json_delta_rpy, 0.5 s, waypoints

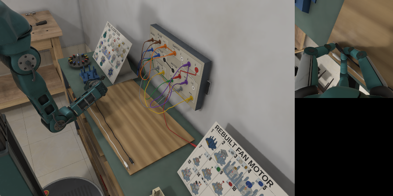R 358 264 881, -2 45 -89, 5 -89 -45, 15, tips 0 -34 153, 6 4 154, -5 3 153. Base. Camera 121 -834 1766, 38 67 -63, 88 -48 2

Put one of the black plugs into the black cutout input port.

{"arm": {"position": {"x": -0.2, "y": 2.9, "z": 4.7}, "rotation": {"roll": 25.5, "pitch": 1.5, "yaw": 0.3}, "grip": 0.04, "thumb": {"thumb_x": 0.0, "thumb_y": 11.4, "thumb_z": -0.2}, "index": {"index_x": -2.3, "index_y": -1.0, "index_z": -1.1}, "middle": {"middle_x": 1.1, "middle_y": -1.2, "middle_z": -0.7}}, "base": {"forward": 0.2, "left": 0.0, "turn_left": 0.0}}
